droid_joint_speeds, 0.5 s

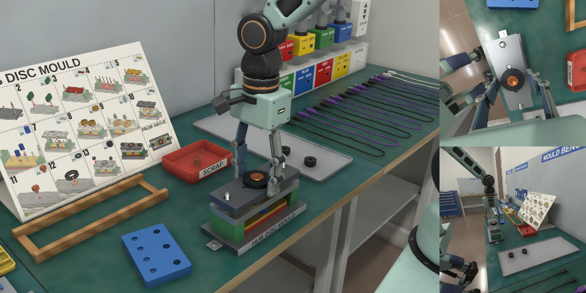R joints 20 10 24 126 -5 46 -77, 394 13 104, 0 0 -100, 99 -10 0, 70. Torso joints 280. Base. Camera -21 633 561, 56 -69 -46, -77 -63 0

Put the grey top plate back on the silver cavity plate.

[-0.01, 0.03, 0.00, 0.00, -0.02, -0.02, 0.02, 0.41, 0.000, 0.000, 0.000, 0.000]
